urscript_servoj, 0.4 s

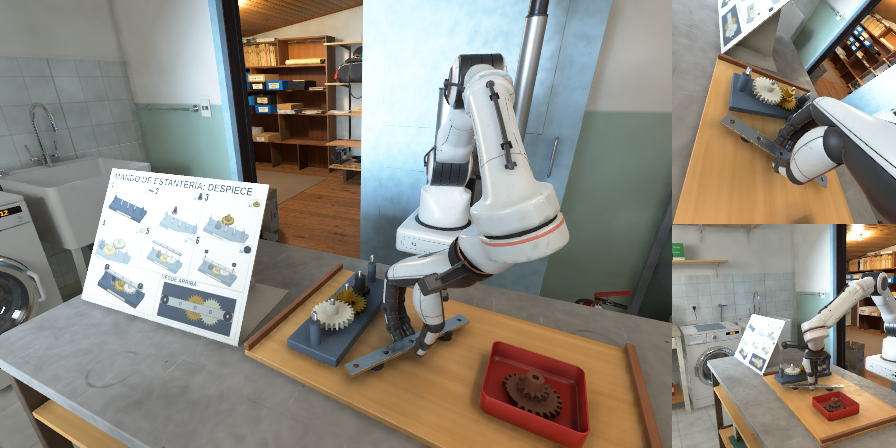R joints -18 44 72 -60 115 106, 635 86 897, 0 1 -100, -52 -85 -1, 18, tips 21 46 176, 34 86 178, 8 86 177, -14 58 82, -30 59 74. Torso joints 484. Base. Camera 1104 210 1306, -80 -46 -38, -49 87 -2
servoj([-0.3206, 0.7630, 1.2562, -1.0556, 2.0057, 1.8529])
rq_move(221)
set_thumb([0.021, 0.046, 0.176])
set_index([0.034, 0.086, 0.178])
set_middle([0.008, 0.086, 0.177])
set_ring([-0.014, 0.058, 0.082])
set_little([-0.030, 0.059, 0.074])
set_torso([0.484])
set_base([0.000, 0.000, 0.0000])

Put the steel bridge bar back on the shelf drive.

servoj([-0.3201, 0.7629, 1.2512, -1.0593, 2.0120, 1.8471])
rq_move(249)
set_thumb([0.024, 0.076, 0.166])
set_index([0.031, 0.070, 0.173])
set_middle([0.008, 0.073, 0.172])
set_ring([-0.014, 0.060, 0.079])
set_little([-0.030, 0.059, 0.072])
set_base([0.000, 0.000, 0.0001])
